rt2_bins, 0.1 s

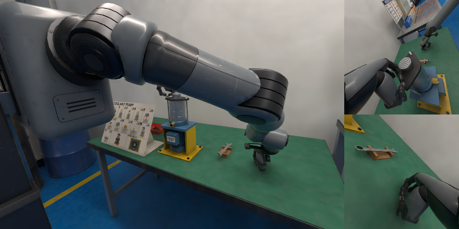R 627 -387 -2, 0 0 -100, 93 38 0, 1, tips 17 33 107, 25 57 108, 6 45 64, -14 42 56. L 574 74 315, 1 -1 -100, -66 75 -1, 1, tips 17 -33 107, 25 -57 109, 6 -44 64, -13 -42 57. Base. Camera -94 -499 456, 74 61 -27, 62 -78 -8

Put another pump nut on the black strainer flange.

0 128 128 128 128 128 128 254 128 128 128 128 128 128 128 128 128 128 128 128 128 128 128 127 127 153 240 128 129 128 129 126 128 128 128 129 128 129 129 128 128 128
